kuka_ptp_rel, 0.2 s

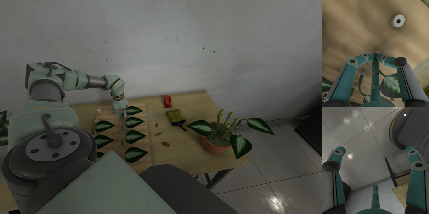R joints 78 98 -91 137 -127 95 110, 252 -430 201, 0 0 -100, 17 99 0, 142, tips 0 -82 147, 71 41 147, -71 41 147. L joints 68 80 -101 85 -113 69 8, 350 586 54, -4 4 -100, 94 34 -3, 7, tips 0 12 146, 10 -5 146, -9 -6 146. Torso joints 393. Base. Head 40 46. Camera 85 52 699, 53 44 -72, 64 -77 0

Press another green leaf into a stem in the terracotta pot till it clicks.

L: PTP_REL {A1 0.09, A2 0.06, A3 0.03, A4 0.11, A5 -0.08, A6 0.15, A7 -0.01}
L: GRIP(0.0)
